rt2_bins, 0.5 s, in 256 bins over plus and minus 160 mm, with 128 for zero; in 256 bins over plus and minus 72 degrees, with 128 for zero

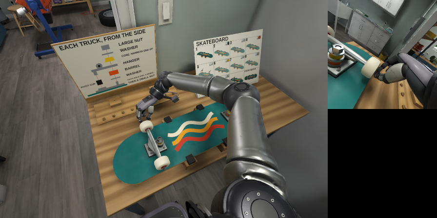R 469 -105 107, -34 26 -90, 2 96 27, 1, tips 12 29 105, 13 50 105, 5 36 60, -8 34 53. Base. Head -25 52. Camera 119 -35 637, 56 -26 -79, -42 -91 0

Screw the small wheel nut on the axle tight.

0 128 130 127 52 130 128 255 128 128 128 128 128 128 128 128 125 128 128 126 128 128 128 128 128
